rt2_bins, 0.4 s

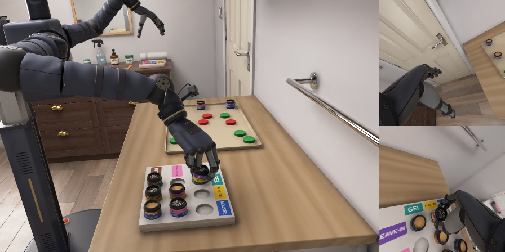R 394 -656 80, 0 1 -100, 51 -86 -1, 32, tips 15 23 124, 24 70 125, 6 70 125, -10 43 56, -22 42 51. L 495 268 320, 0 0 -100, -100 0 0, 96, tips 15 12 123, 21 -106 124, 4 -106 125, -13 -107 122, -28 -104 102. Base. Camera 183 -1261 467, 28 88 -38, 95 -32 -6

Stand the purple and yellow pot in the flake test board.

0 125 122 124 127 128 125 210 128 128 128 128 128 128 128 128 128 128 128 128 128 128 128 128 128 128 128 128 128 0 128 128 128 128 128 128 128 128 128 128 128 128 128 128 128 128 128 128
